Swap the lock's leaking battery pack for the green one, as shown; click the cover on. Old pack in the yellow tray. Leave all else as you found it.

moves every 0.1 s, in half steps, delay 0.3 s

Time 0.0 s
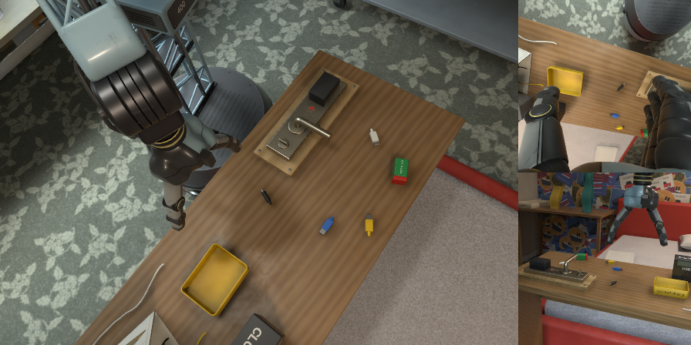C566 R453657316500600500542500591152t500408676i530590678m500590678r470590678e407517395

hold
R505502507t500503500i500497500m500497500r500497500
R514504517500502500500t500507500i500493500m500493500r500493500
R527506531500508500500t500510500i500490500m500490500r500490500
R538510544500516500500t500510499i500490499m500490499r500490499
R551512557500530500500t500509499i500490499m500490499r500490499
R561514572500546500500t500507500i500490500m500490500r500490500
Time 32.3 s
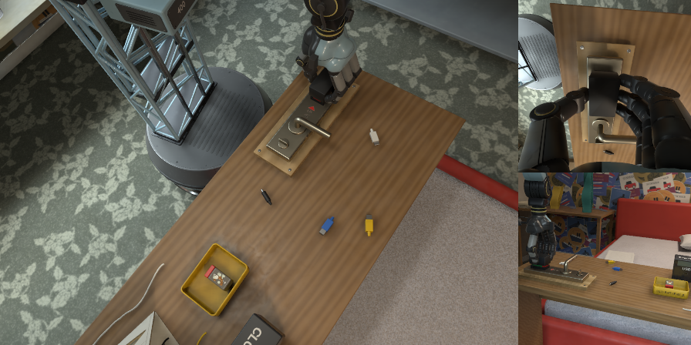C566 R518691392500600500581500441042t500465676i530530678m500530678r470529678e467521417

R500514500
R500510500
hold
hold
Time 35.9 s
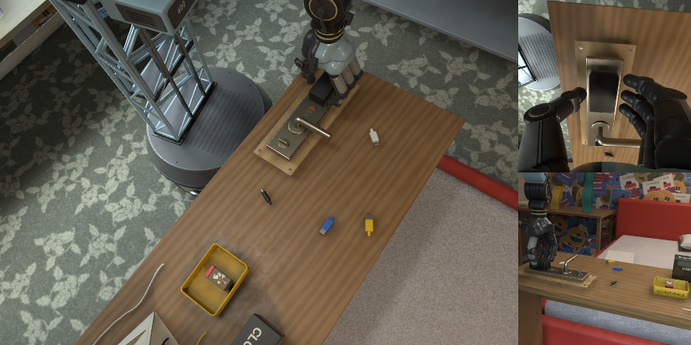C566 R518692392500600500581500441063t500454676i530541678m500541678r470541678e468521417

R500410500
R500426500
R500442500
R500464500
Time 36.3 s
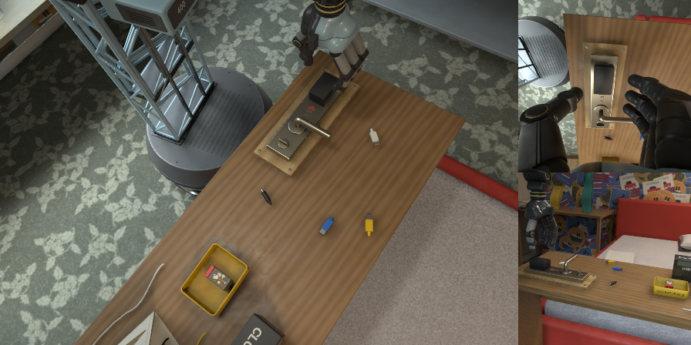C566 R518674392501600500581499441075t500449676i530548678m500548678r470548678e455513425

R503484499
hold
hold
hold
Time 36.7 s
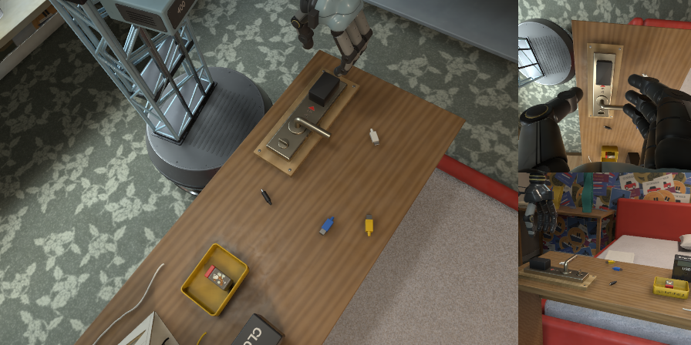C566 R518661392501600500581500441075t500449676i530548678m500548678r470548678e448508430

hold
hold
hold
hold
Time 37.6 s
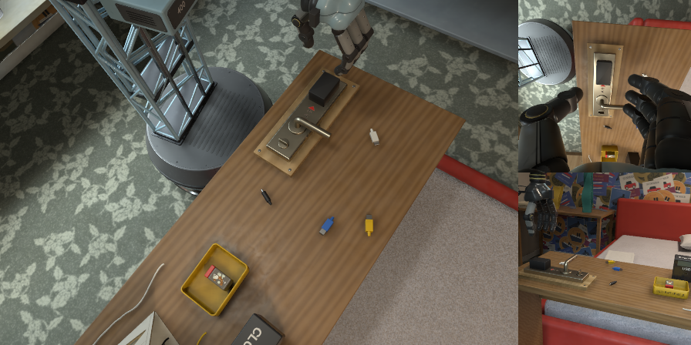C566 R518661392500600500581500441075t500449676i530548678m500548678r470548678e448508430

hold
hold
hold
hold
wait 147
done
